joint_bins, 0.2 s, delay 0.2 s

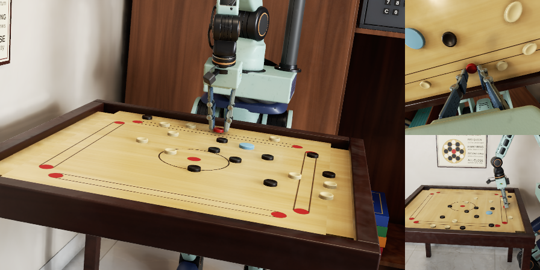R joints 17 25 17 134 -12 38 10, 297 -8 31, -26 0 -96, 0 -100 0, 29. Torso joints 204. Base. Camera 1981 273 428, -95 -18 -25, -22 97 11

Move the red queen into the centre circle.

126 135 127 105 129 144 126 44 128 128 128 128
